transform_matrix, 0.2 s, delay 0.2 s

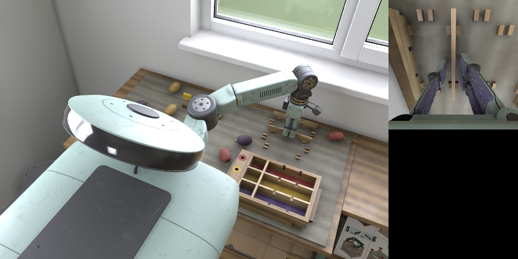R 820 -186 48, 0 0 -100, -100 0 0, 24. Base. Camera -219 -288 1014, 64 31 -70, 44 -90 0
matrix: 0.003 -1.000 0.000 0.820 -1.000 -0.003 0.000 -0.186 0.000 0.000 -1.000 0.048; gripper: 0.024
base: 0.000 0.000 0.000

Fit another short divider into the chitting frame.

matrix: -0.005 -1.000 0.001 0.821 -1.000 0.005 -0.001 -0.185 0.001 -0.001 -1.000 0.037
